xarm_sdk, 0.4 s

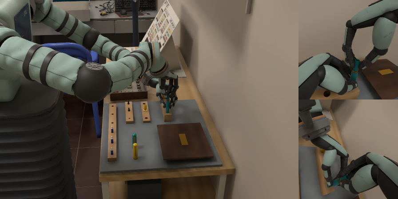R 551 -62 109, -1 -1 -100, 81 58 -2, 2, tips 12 32 103, 20 47 105, 6 47 104. L 551 -56 67, -1 -82 -58, -100 1 0, 6, tips 12 -30 104, 20 -49 106, 6 -49 105. Base. Camera 391 -1082 661, 8 87 -48, 100 -9 0
right.set_servo_cartesian([551.2, -61.5, 108.6, -179.1, 0.2, 125.6])
right.set_gripper_position(25)
right.move_thumb(12.0, 32.2, 103.2)
right.move_index(20.0, 47.0, 104.6)
right.move_middle(5.6, 47.3, 103.9)
left.set_servo_cartesian([551.2, -55.6, 67.0, 179.8, -54.7, -90.3])
left.set_gripper_position(67)
left.move_thumb(12.5, -29.9, 104.1)
left.move_index(20.0, -49.1, 105.8)
left.move_middle(5.9, -48.6, 104.8)
base.move(0.0, 0.0, 0.0)

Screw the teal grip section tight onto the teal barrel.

right.set_servo_cartesian([551.8, -60.2, 109.2, -179.8, 0.2, 76.8])
right.set_gripper_position(0)
right.move_thumb(13.7, 38.5, 101.1)
right.move_index(19.0, 43.3, 103.5)
right.move_middle(5.5, 44.9, 103.0)
left.set_servo_cartesian([551.0, -55.8, 66.8, 179.8, -54.7, -90.3])
left.set_gripper_position(0)
left.move_thumb(13.8, -39.7, 100.7)
left.move_index(18.5, -41.6, 103.0)
left.move_middle(5.4, -44.5, 103.0)
